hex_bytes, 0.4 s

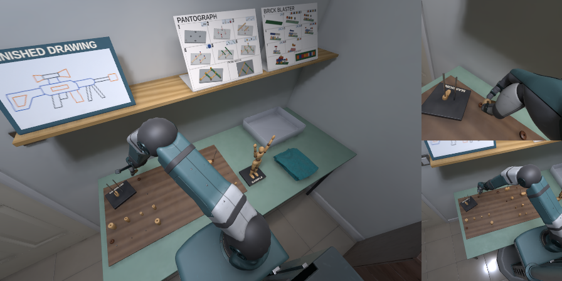R -435 755 470, -23 96 -18, -52 3 85, 5, tips 15 32 124, 16 60 126, 7 45 63. Base. Head -28 47. Camera 947, 0 73 68, 100 0 0

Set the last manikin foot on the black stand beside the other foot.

B889198A98587F06F3FFF800800800800800800800800800800800800800800
